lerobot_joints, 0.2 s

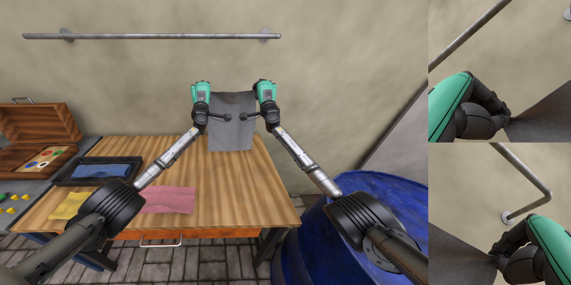R joints 52 20 -32 69 -80 -20 110, 775 -191 1186, 97 1 -25, 25 2 97, 0, tips 14 49 121, 23 52 126, 4 53 126, -13 47 121, -27 49 109. L joints 57 3 -41 60 -79 -34 103, 770 35 1184, 97 0 -25, -25 0 -97, 0, tips 15 -44 124, 22 -52 126, 4 -45 125, -13 -47 121, -28 -49 110. Torso joints 320. Base. Head 0 34. Camera 113 0 1390, 79 0 -61, 0 -100 0
{"right_j1.pos": 51.6, "right_j2.pos": 20.3, "right_j3.pos": -32.4, "right_j4.pos": 68.6, "right_j5.pos": -79.7, "right_j6.pos": -20.3, "right_j7.pos": 110.5, "right_grip.pos": 0, "right_thumb_x.pos": 13.9, "right_thumb_y.pos": 48.6, "right_thumb_z.pos": 120.8, "right_index_x.pos": 23.3, "right_index_y.pos": 51.7, "right_index_z.pos": 125.7, "right_middle_x.pos": 4.0, "right_middle_y.pos": 52.8, "right_middle_z.pos": 125.6, "right_ring_x.pos": -12.8, "right_ring_y.pos": 47.1, "right_ring_z.pos": 121.3, "right_little_x.pos": -27.2, "right_little_y.pos": 49.1, "right_little_z.pos": 109.4, "left_j1.pos": 56.8, "left_j2.pos": 2.8, "left_j3.pos": -41.2, "left_j4.pos": 59.6, "left_j5.pos": -78.9, "left_j6.pos": -33.8, "left_j7.pos": 102.9, "left_grip.pos": 0, "left_thumb_x.pos": 15.0, "left_thumb_y.pos": -43.7, "left_thumb_z.pos": 124.2, "left_index_x.pos": 22.4, "left_index_y.pos": -51.9, "left_index_z.pos": 126.2, "left_middle_x.pos": 3.7, "left_middle_y.pos": -45.3, "left_middle_z.pos": 124.8, "left_ring_x.pos": -12.9, "left_ring_y.pos": -47.3, "left_ring_z.pos": 121.1, "left_little_x.pos": -27.8, "left_little_y.pos": -49.3, "left_little_z.pos": 109.7, "t1.pos": 320.0, "forward.pos": 0.0, "left.pos": 0.0, "turn_left.pos": 0.0, "pan.pos": -0.1, "tilt.pos": 34.5}

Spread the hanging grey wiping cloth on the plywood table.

{"right_j1.pos": 51.6, "right_j2.pos": 20.3, "right_j3.pos": -32.4, "right_j4.pos": 68.6, "right_j5.pos": -79.6, "right_j6.pos": -20.3, "right_j7.pos": 110.4, "right_grip.pos": 0, "right_thumb_x.pos": 18.5, "right_thumb_y.pos": 70.5, "right_thumb_z.pos": 108.9, "right_index_x.pos": 19.2, "right_index_y.pos": 33.4, "right_index_z.pos": 116.5, "right_middle_x.pos": 4.6, "right_middle_y.pos": 43.2, "right_middle_z.pos": 119.9, "right_ring_x.pos": -12.7, "right_ring_y.pos": 46.9, "right_ring_z.pos": 121.3, "right_little_x.pos": -27.6, "right_little_y.pos": 49.4, "right_little_z.pos": 109.3, "left_j1.pos": 56.8, "left_j2.pos": 2.8, "left_j3.pos": -41.1, "left_j4.pos": 59.6, "left_j5.pos": -78.8, "left_j6.pos": -33.8, "left_j7.pos": 102.8, "left_grip.pos": 0, "left_thumb_x.pos": 20.0, "left_thumb_y.pos": -76.5, "left_thumb_z.pos": 106.3, "left_index_x.pos": 18.6, "left_index_y.pos": -30.5, "left_index_z.pos": 116.0, "left_middle_x.pos": 4.9, "left_middle_y.pos": -37.2, "left_middle_z.pos": 120.5, "left_ring_x.pos": -12.9, "left_ring_y.pos": -47.3, "left_ring_z.pos": 121.1, "left_little_x.pos": -27.8, "left_little_y.pos": -49.3, "left_little_z.pos": 109.7, "t1.pos": 320.0, "forward.pos": 0.1, "left.pos": 0.0, "turn_left.pos": 0.0, "pan.pos": -0.1, "tilt.pos": 34.4}
